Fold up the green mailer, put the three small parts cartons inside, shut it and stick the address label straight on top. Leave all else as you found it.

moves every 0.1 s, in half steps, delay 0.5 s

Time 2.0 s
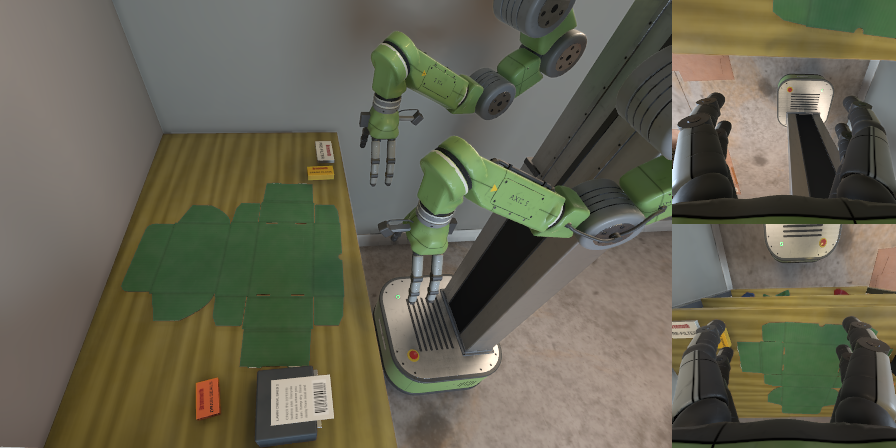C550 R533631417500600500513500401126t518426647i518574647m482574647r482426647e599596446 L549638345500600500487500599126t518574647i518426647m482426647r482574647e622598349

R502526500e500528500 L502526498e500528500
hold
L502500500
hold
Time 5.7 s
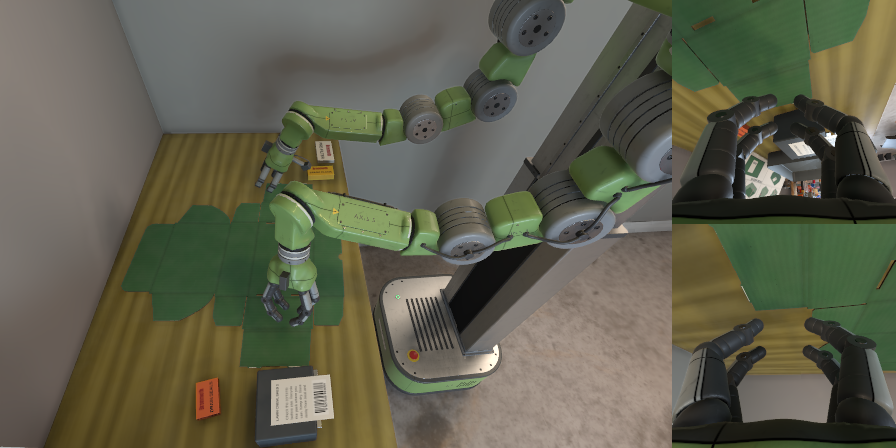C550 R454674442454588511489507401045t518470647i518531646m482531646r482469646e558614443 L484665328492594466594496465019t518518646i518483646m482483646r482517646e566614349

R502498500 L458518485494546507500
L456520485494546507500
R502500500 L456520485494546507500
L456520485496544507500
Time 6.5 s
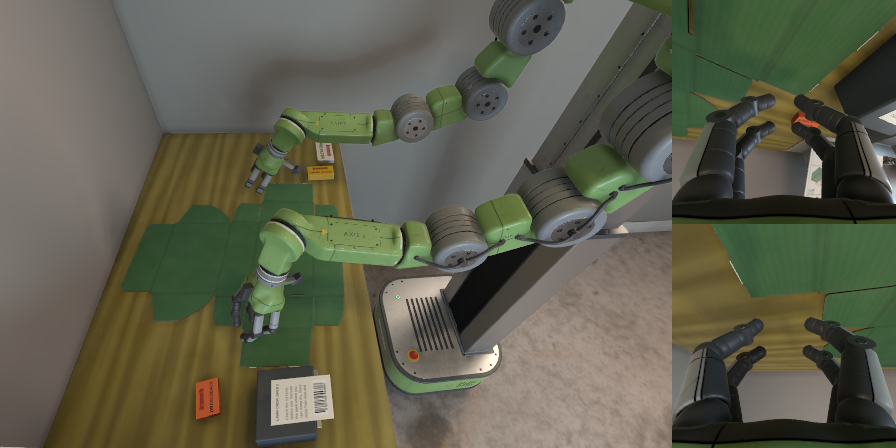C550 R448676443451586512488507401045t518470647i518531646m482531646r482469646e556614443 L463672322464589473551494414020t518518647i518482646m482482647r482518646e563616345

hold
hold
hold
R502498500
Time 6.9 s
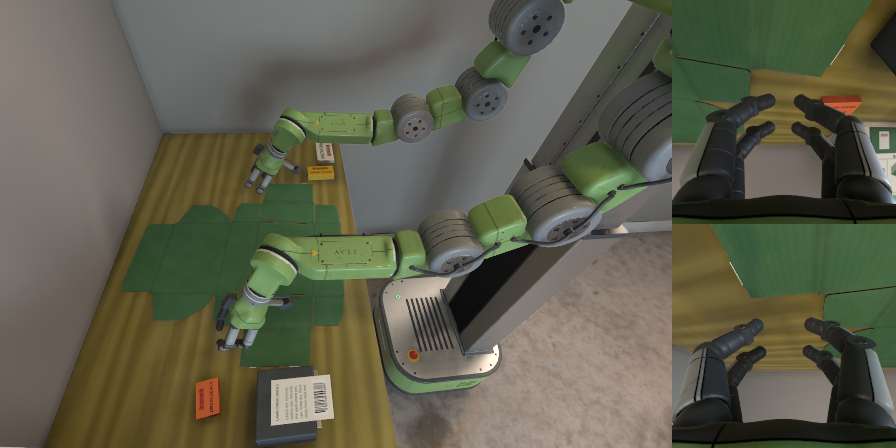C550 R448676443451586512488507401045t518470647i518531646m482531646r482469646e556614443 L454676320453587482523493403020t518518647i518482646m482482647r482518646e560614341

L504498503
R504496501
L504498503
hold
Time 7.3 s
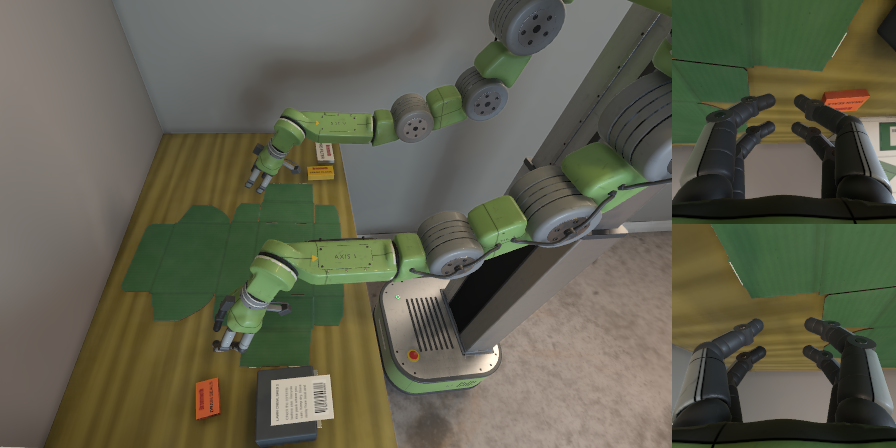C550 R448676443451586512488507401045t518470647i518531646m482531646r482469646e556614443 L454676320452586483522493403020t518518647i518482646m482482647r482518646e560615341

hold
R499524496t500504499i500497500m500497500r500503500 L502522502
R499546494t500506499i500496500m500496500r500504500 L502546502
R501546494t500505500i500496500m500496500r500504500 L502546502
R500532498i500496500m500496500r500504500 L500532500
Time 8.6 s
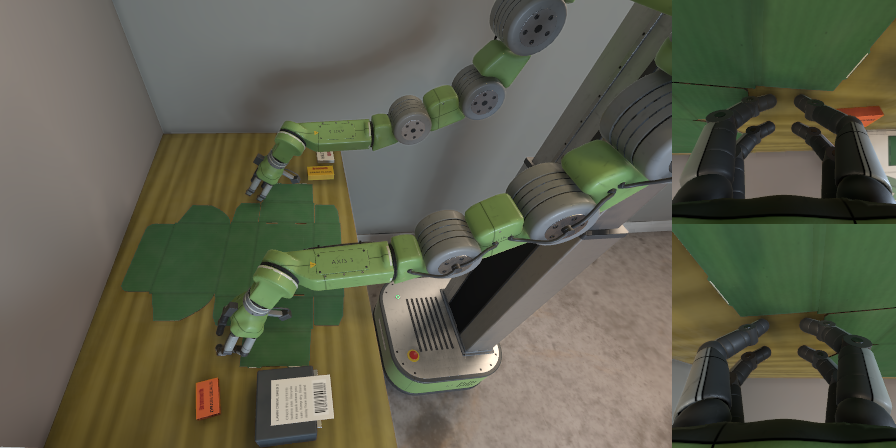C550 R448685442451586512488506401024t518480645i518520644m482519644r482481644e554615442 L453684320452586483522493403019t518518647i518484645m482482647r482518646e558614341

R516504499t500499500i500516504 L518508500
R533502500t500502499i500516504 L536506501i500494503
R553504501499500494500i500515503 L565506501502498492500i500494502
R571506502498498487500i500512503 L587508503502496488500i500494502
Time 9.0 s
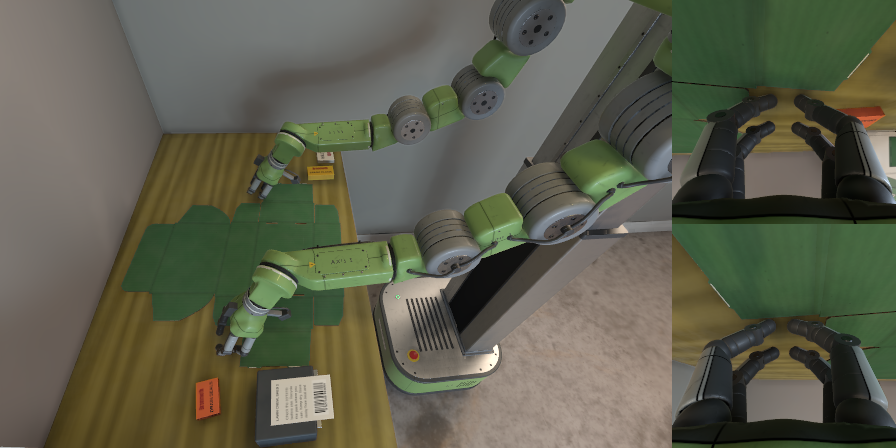C550 R448685442451586512488507401021t518477647i518514644m482521646r482479646e554615442 L453684321452586483522493403018t518518647i518485645m482482647r482518646e558614341

R577508503499496485500t500501500i500509502 L595510505503496486500
R576510505499496484500 L595510507503494484500
R574510507499496484500i500504501 L595510507504494482500
R574512509499496484500i500502501 L594510509504494482500
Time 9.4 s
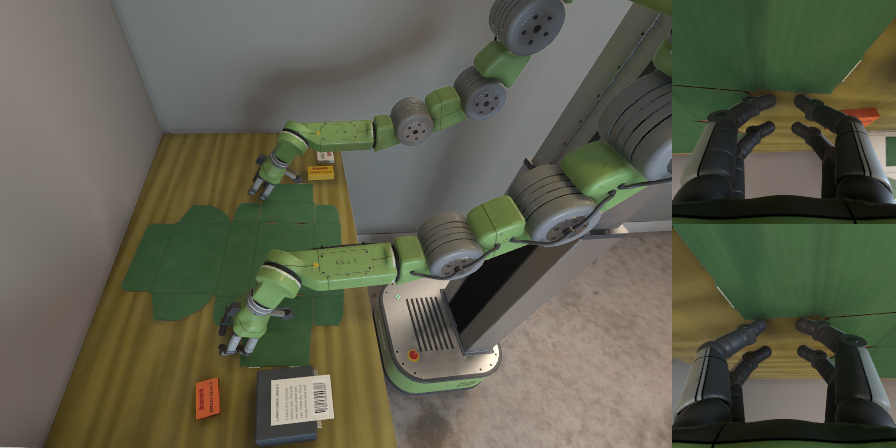C550 R452684443451586512488507401034t518474647i518524646m482524647r482476647e560617443 L458684321453586483523494403020t518518647i518483647m482482647r482518646e565619342

R574512509501496484500i500501501 L594510509503494484500i500497501
R576510507501496484500i500500501 L595510507503494484500
R578510508502496482500i500499501 L596510507503496484500
R574510507501496484500i500498500 L593510507503496484500
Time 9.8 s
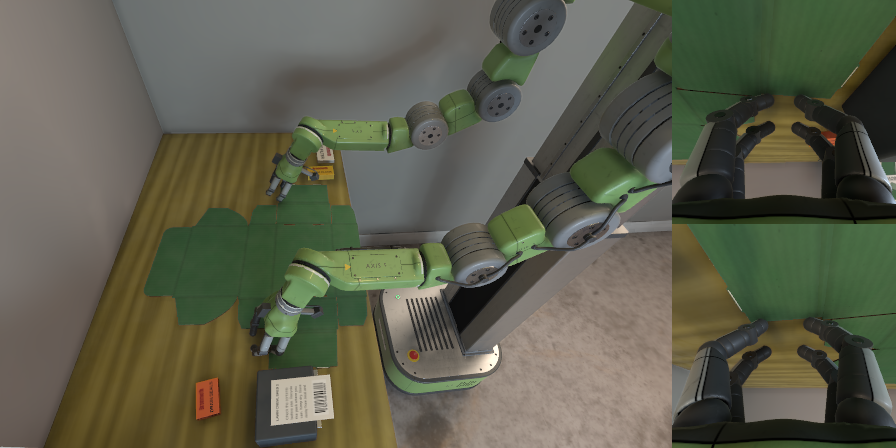C550 R467684443459591509491506401039t518475647i518530647m482524647r482476647e570620444 L477684322461591484526494404021t518518647i518481647m482482647r482518646e579625343

R558510506i500498500 L572510506
R540506506501498494500i500498500 L545504507500498492500t500503500i500496500m500497500r500504500
R507484507502498492500i500498500e490484500 L515484517502500488500t500510500i500489500m500492500r500509500e508502502
R477462512500496490500i500498500 L489462534505504485500t500513500i500484499m500488500r500512500e459488500
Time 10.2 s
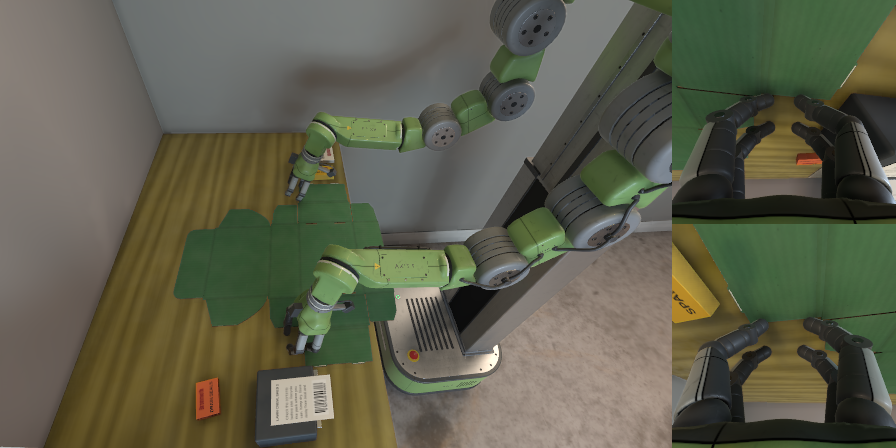C550 R482684445469595508494506400038t518475647i518529647m482524647r482476647e579621445 L496685323471595485529494405022t518518647i518481647m482482647r482518646e592628345

R461464521499494496500i500498500e467480501 L485464566505506485500t500509500i500489499e456478507
R463486529496492501500e467492510 L495482595507508485500i500497499e480488508
R469498534495490505500 L505492607507510487500i500502500
R468496536496488507500 L504492609506512489500
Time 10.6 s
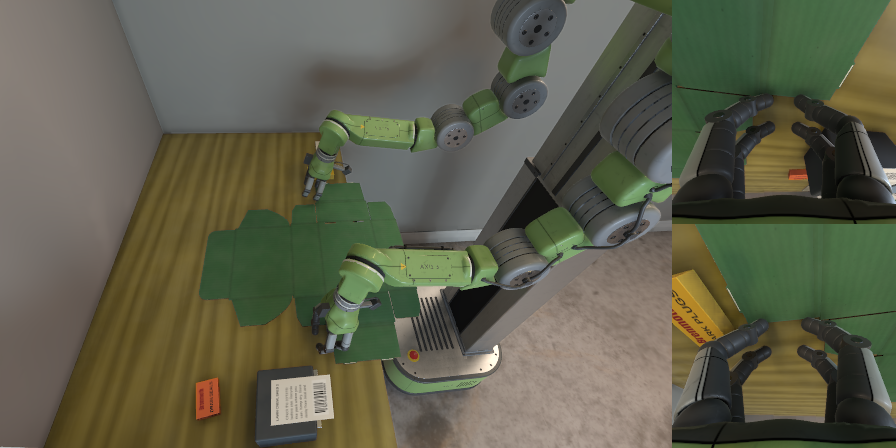C550 R492685446475596507497506400036t518475647i518527647m482524647r482476647e584620446 L509685325478597486531493405025t518520647i518479647m482481647r482519646e597629346

R469496534496488507500 L505494607508510489500
R467496532496490507500 L503496605509510487500
R467498532496490507500 L501496606509510487500
R467498530496490507500 L502496598508510489500
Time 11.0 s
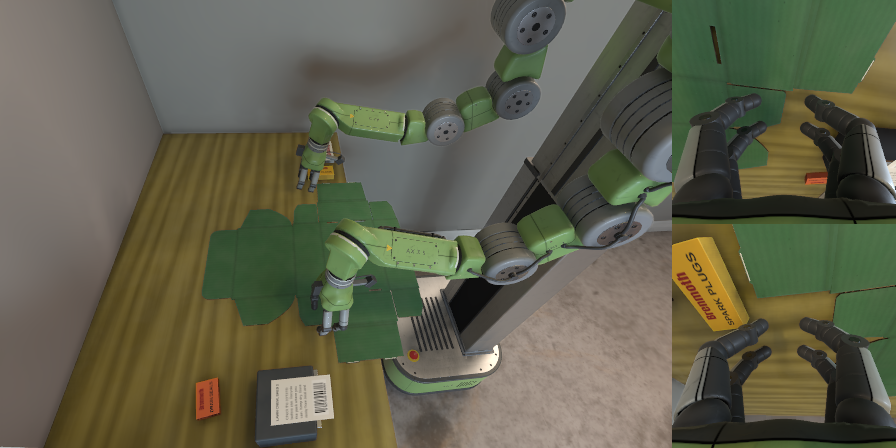C550 R484680451477597504502504400034t518475647i518525647m482524647r482476647e576617448 L507680341488599491525495403047t518530647i518467646m482470647r482530646e591627349

R482498519497494504500 L504496562506506493500
hold
R504498499
hold
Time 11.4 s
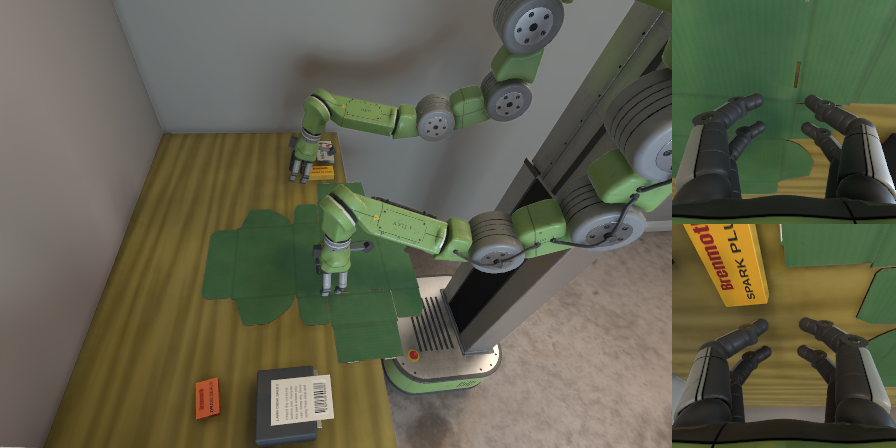C550 R477679458472596499510501401033t518475647i518525647m482524647r482476647e570616451 L508679364496600496517497402045t518530647i518469646m482469647r482530646e585623355

hold
hold
R500500498 L500500498
L500500498
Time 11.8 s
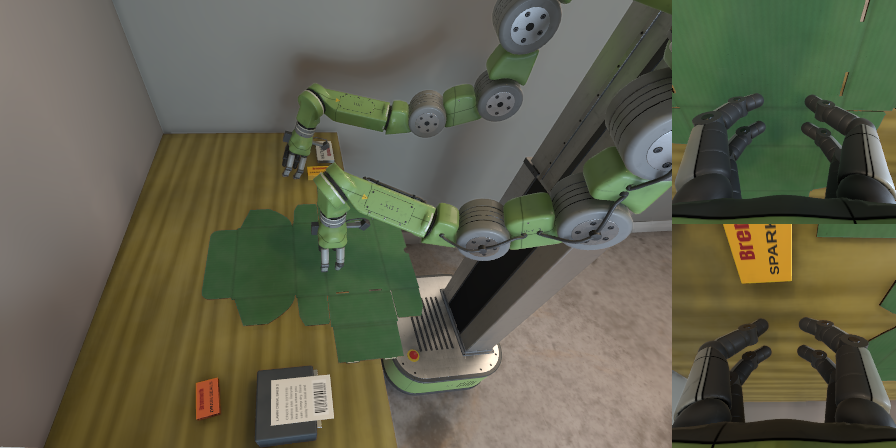C550 R473679461470595496514500401033t518475647i518525647m482524647r482476647e568616452 L508679376500600499514499401045t518530647i518469646m482469647r482530646e583622357

L500500498
hold
hold
R502500498 B499500500
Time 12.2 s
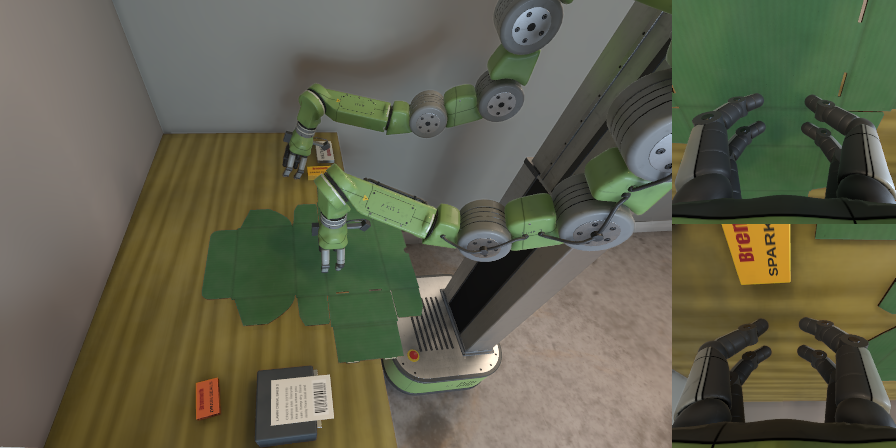C550 R473679461470595496514500401033t518475647i518525647m482524647r482476647e568616452 L508678375500600500514500401045t518530647i518469646m482469647r482530646e583622357

R502500498 B491499500
B476499500
B461499501
B452499501
B454498501
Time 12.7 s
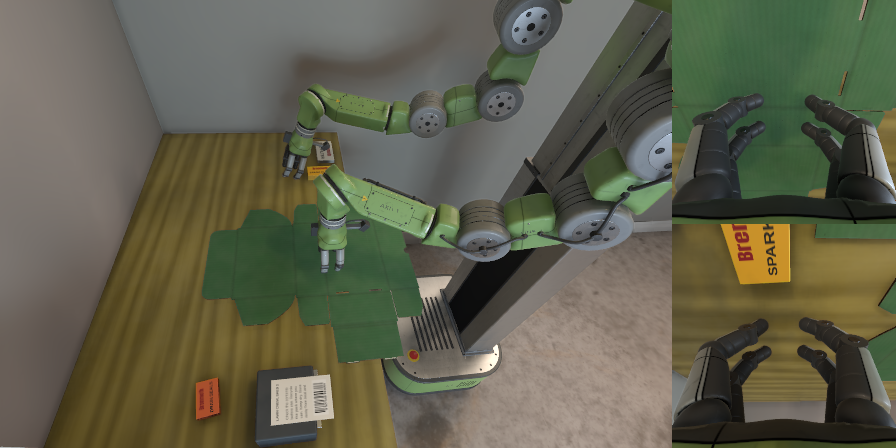C550 R473679461470595496514500401033t518475647i518525647m482524647r482476647e568616452 L507679375500600500514500401045t518530647i518469646m482469647r482530646e582622357

B464499500
B480499500
hold
hold
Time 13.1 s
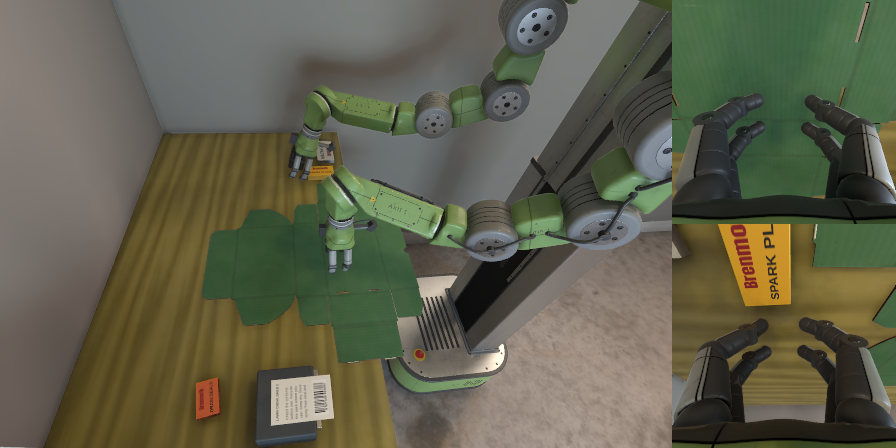C550 R483680463470595496514500401033t518475647i518525647m482524647r482476647e583616454 L518679377501600500514500401045t518530647i518469646m482469647r482530646e598622359

hold
hold
hold
hold
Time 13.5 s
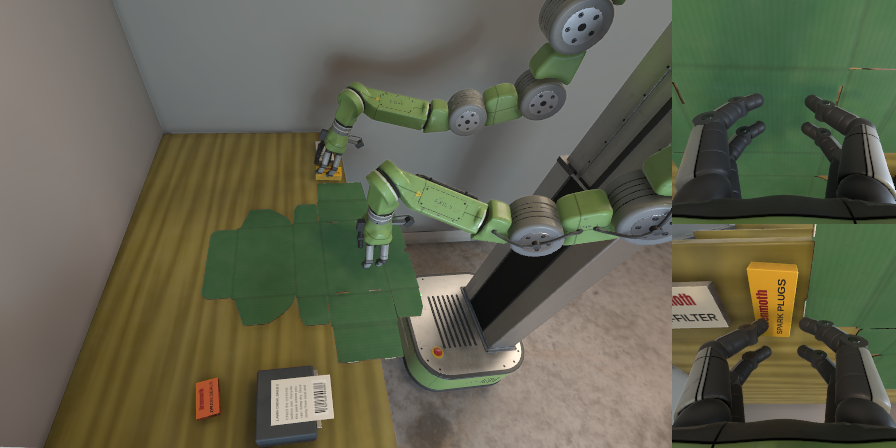C550 R500678465469595496514500401033t518475647i518525647m482524647r482476647e592616456 L534677380499600499514500401045t518530647i518469646m482469647r482530646e607622361

hold
hold
hold
hold
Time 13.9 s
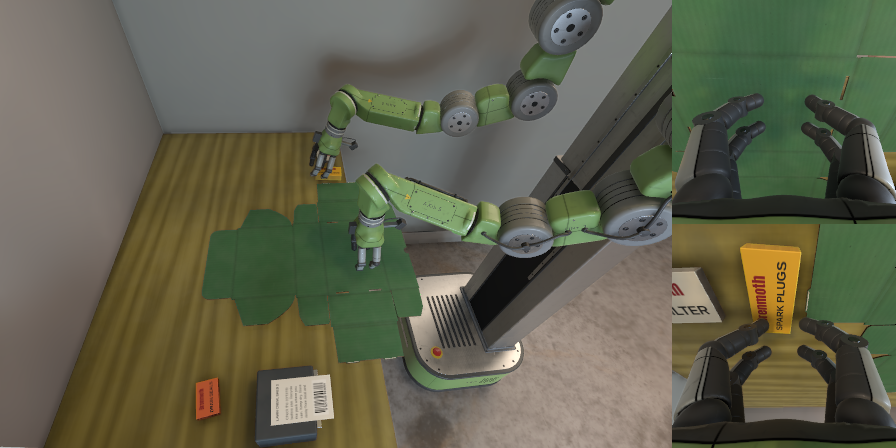C550 R496680465470595496514500401033t518476646i518525647m482524647r482476647e592616456 L531679379500600500514500401045t518530647i518469646m482469647r482530646e607622361

Rt500495501i500505501m500506501r500494501
Rt500473503i500526502m500527503r500473503
Rt500446496i500554496m500555496r500445496
Rt500437485i500566484m500566484r500434484
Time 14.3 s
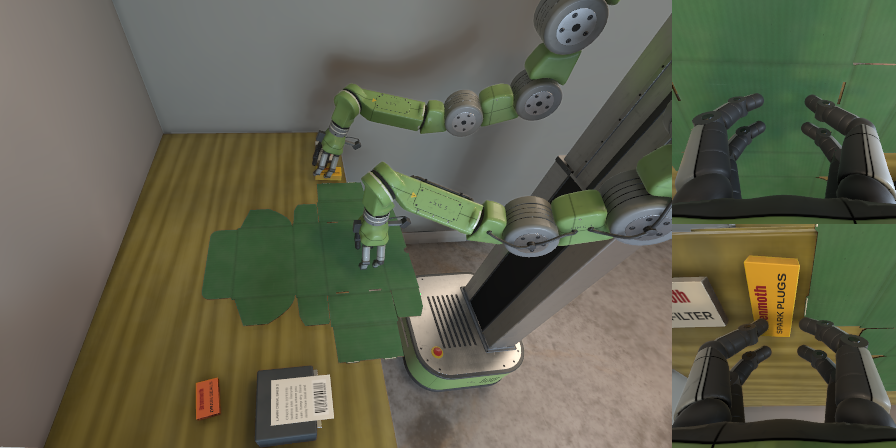C550 R497680465470595496514500401033t518476647i518525647m482524647r482476647e592616456 L532679379500600500514500401045t518530647i518469646m482469647r482530646e606622361

Rt500451479i500554478m500554478r500446478
Rt500473483i500531482
hold
Rt500491493
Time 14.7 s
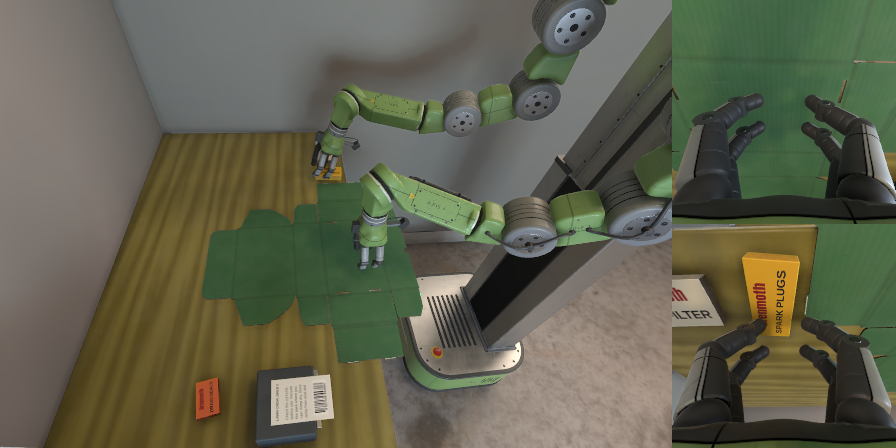C550 R497679465469595496514500401062t518461649i518538649m482538650r482462650e592616456 L532679379500600500514500401045t518530647i518469646m482469647r482530646e607622361

hold
R496500497t500498497 L502502498
R471504492 L505514497
R444508486 L505524495
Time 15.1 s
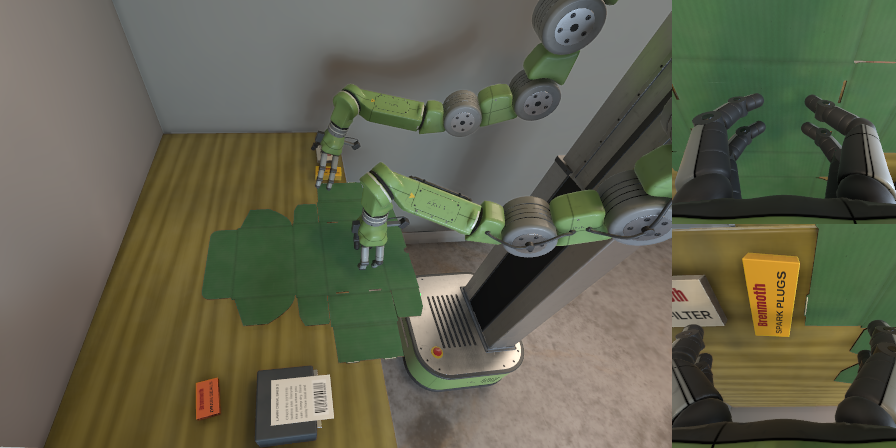C550 R497680465470595496514500401126t518408635i518600630m482600630r482400630e592616456 L532679379500600500514500401045t518530647i518469646m482469647r482530646e607622361

R432508484 L503530495
R440508486 L503530495
R465502491 L505530495
R493500496 L504528499501500504500
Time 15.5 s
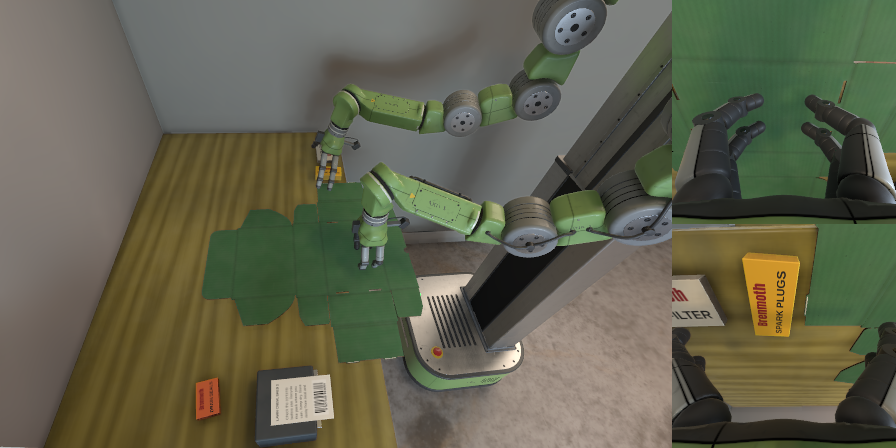C550 R496680465470595496514500401126t518399627i518601629m482600630r482400630e590615456 L532679379500600500514500401045t518530647i518469646m482469647r482530646e607622361

R504504499 L509522498500500512500
R502512498 L511522498496500520500
R496516497 L509524498495500524500i500499501
R496516499 L509524498497500526500r500500501
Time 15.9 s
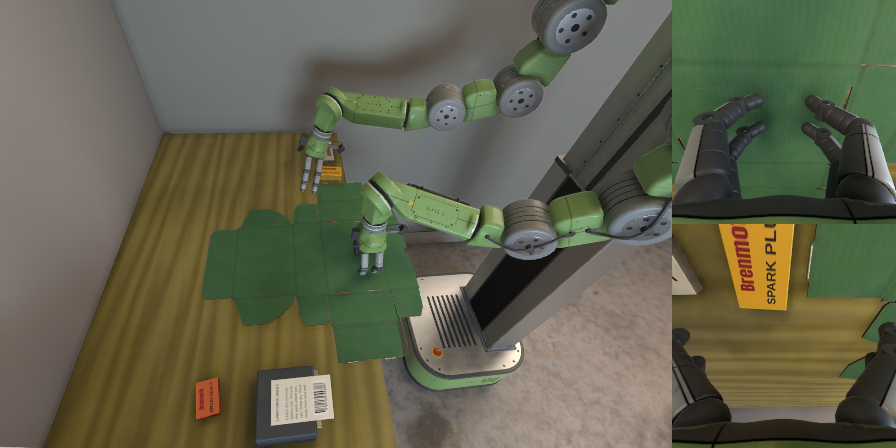C550 R482682462470595496514500401126t518399627i518601629m482600630r482400630e577611456 L532686378500600500514500401045t518530647i518469646m482469647r482530646e608624361

R498516500 L507524497497500526500
R501514496 L507524497495500524500m500498501
R501508486 L503522496497500514500
R501504476 L501522496i500498502r500501502
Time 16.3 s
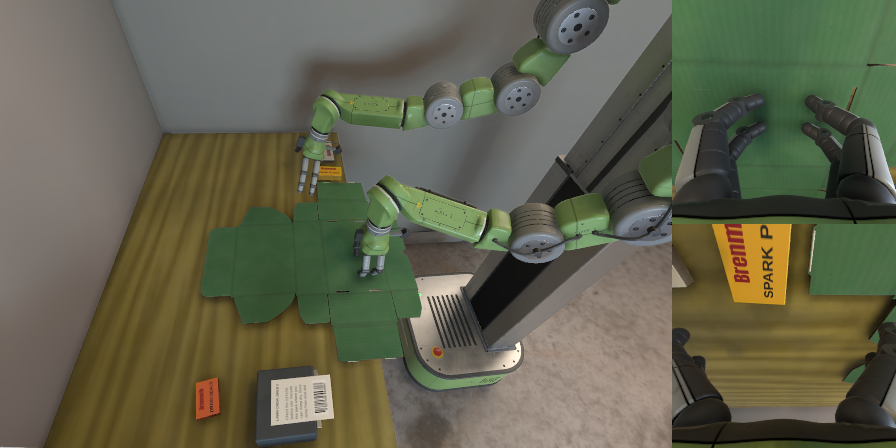C550 R483684462470595496514500401126t518399627i518601629m482600630r482400630e577612456 L532686378488599498514500401045t519531646i518470646m482470646r482530646e615627360

R502502472
R504496472 Lm500498502
R508476483
R513460488498500498500 L499522496501500496500t500499501
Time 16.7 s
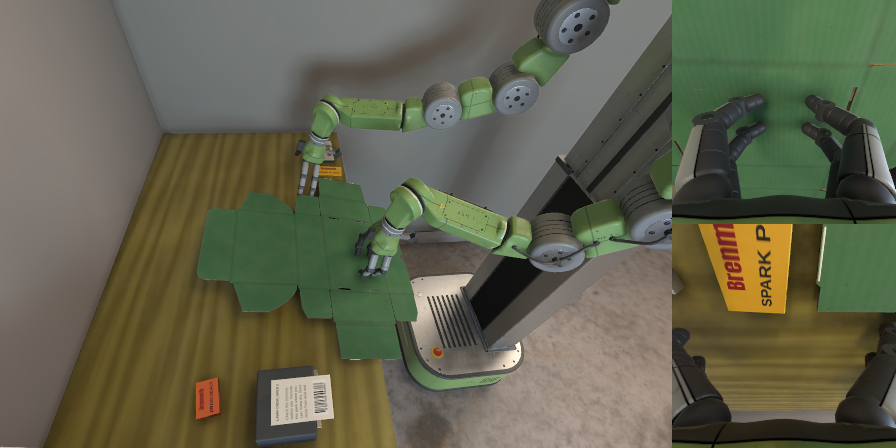C550 R483687461469595496514500401126t518399627i518601629m482600630r482400630e577612456 L533687378469595496514500401045t519531646i518470646m482470646r482530646e626630358

R514458480500500490500i500503498m500504497 L497522495500500488500i500497502m500496501
R510466469504500482500i500503498m500504497 L497522495502500480500i500496502
R503476456505500476500i500503498m500504497 L497522495503500476500
R500488449503500474500i500501499 L497522495503500474500m500496501
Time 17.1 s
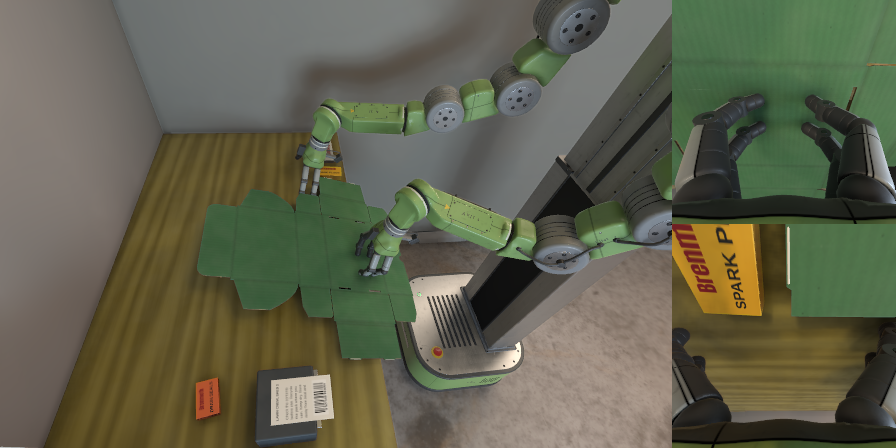C550 R483686456469595496514500401126t518399627i518600630m482599631r482400630e579613454 L533686378469595496514500401044t519531646i518470646m482471646r482530646e626630358

R496498450503498474500i500499500 L498522498504500472500
R495506454503498474500 L498522498503500474500m500496501r500502501
R495506454504500480500 L500522498502500478500t500500499i500496501
R500506451503500486500 L503522496501500484500
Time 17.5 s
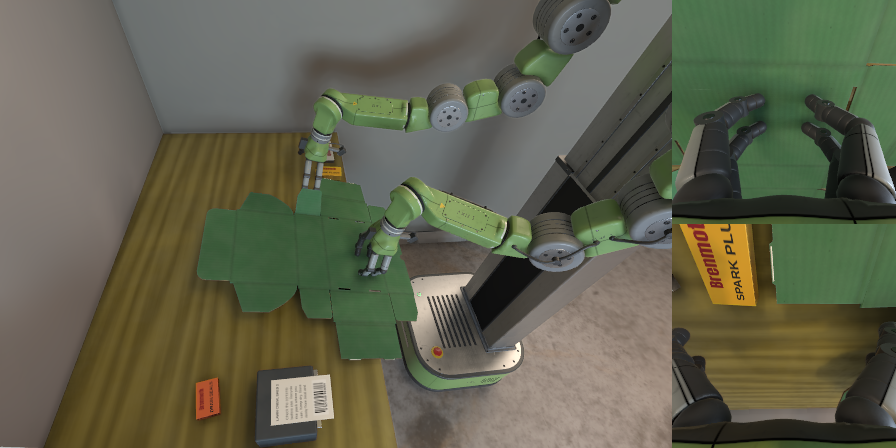C550 R487678452477597497514500401126t518399627i518603628m482602629r482400630e576609452 L533686378477597497514500401044t519530647i518470647m482470647r482530647e619628359

R504508448 Lr500502501
R506512450
R507520455
R506528458 Lr500503501
